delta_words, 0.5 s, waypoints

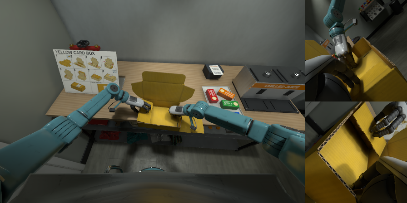R 143 652 365, 10 95 29, -93 -1 36, 0, tips 15 37 125, 21 50 125, 4 52 124. L -64 609 361, 24 97 -1, -97 24 6, 45, tips 16 -21 124, 21 -79 125, 4 -83 125. Base. Head 0 54. Camera 1432, 0 81 58, 100 0 0

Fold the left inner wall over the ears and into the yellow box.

R right 3 down 9 near 1 tipright 1 open 1t501512496i500494498m500501500 L right 3 down 3 away 1 tipleft 1 open 18t499512500i501493500m500496501 B500500500
